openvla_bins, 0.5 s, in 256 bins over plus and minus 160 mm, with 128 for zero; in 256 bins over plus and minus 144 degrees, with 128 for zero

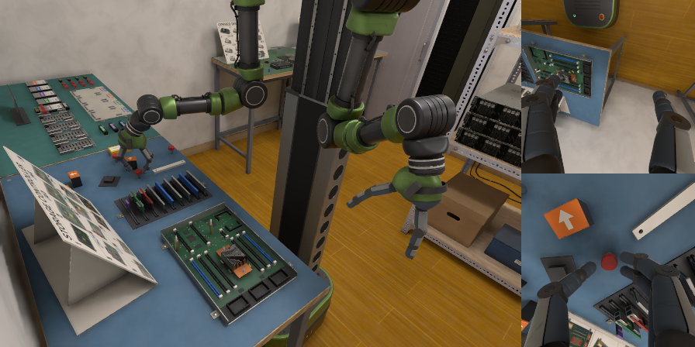R -440 -21 1136, -7 82 57, 99 0 12, 33, tips 0 -26 146, 12 25 147, -12 25 147. L 254 108 666, -38 73 57, 64 65 -42, 126, tips 0 75 145, 12 -74 147, -12 -74 147. Base. Camera 702, 7 -82 -57

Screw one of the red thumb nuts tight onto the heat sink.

128 131 130 128 128 128 30 128 133 128 128 123 128 128 122 128 128 128 128 128 128 128 255 128 128 128 128 128 128 128 128 128 128 128 128
